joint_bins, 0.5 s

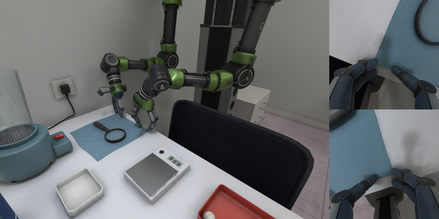R joints 11 -3 103 40 -93 102, 458 -221 777, 1 1 -100, -31 -95 -1, 27, tips 0 -23 145, 12 21 146, -12 21 146. L joints -28 3 97 28 -70 134, 458 -34 778, 0 -1 -100, 32 -95 1, 27, tips 0 23 146, 12 -21 147, -12 -21 147. Torso joints 609. Base. Camera 844 430 1181, -65 -59 -47, -67 74 0

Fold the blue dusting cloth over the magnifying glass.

123 131 126 127 131 132 26 128 132 129 128 125 129 128 124 129 126 133 122 127 130 129 15 128 123 128 128 132 128 128 134 127 128 128 128 128
